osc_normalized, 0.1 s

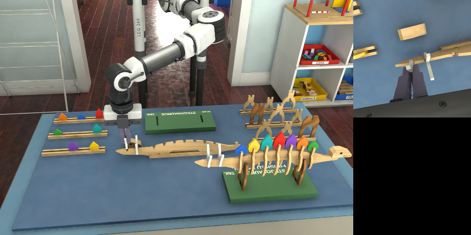R 791 -193 94, 0 0 -100, -1 100 0, 5. Base. Camera 1569 -99 739, -81 7 -59, 8 100 1

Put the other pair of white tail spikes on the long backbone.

[-0.001, 0.001, -0.020, 0.000, 0.000, 0.000, 1.00, 0.000, 0.000, 0.000]
